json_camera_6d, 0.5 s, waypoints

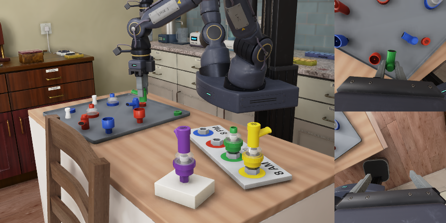R -93 -351 1733, 3 95 30, -25 -28 92, 110. L -86 -68 1293, 3 95 31, 36 -29 89, 25. Base. Camera 421, -3 -95 -30
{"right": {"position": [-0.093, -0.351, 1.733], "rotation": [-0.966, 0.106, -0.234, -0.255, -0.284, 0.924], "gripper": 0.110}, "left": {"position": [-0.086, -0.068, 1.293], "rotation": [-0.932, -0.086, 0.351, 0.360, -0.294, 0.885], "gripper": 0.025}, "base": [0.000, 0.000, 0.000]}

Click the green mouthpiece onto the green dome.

{"right": {"position": [-0.093, -0.351, 1.732], "rotation": [-0.967, 0.105, -0.234, -0.255, -0.285, 0.924], "gripper": 0.110}, "left": {"position": [-0.042, -0.091, 1.215], "rotation": [-0.985, 0.077, -0.157, -0.172, -0.294, 0.940], "gripper": 0.015}, "base": [0.000, 0.000, -0.001]}
